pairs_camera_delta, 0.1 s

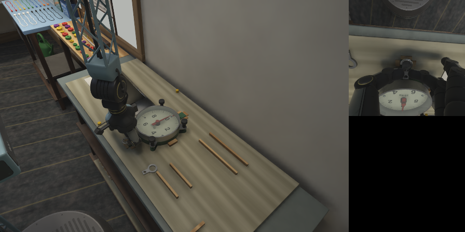R -177 85 886, 6 61 79, -64 -58 50, 8, tips 0 -18 159, 30 95 176, 0 13 161, -30 94 176. Camera 722, 1 -72 -69

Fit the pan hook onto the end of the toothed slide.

position x=+1 y=+0 z=+2 rotation rx=-0.2 ry=+0.1 rz=+0.0 grip=-8 thumb thumb_x=+0 thumb_y=+9 thumb_z=-5 index index_x=+0 index_y=+0 index_z=+0 middle middle_x=+0 middle_y=-15 middle_z=-8 ring ring_x=+0 ring_y=+0 ring_z=+0
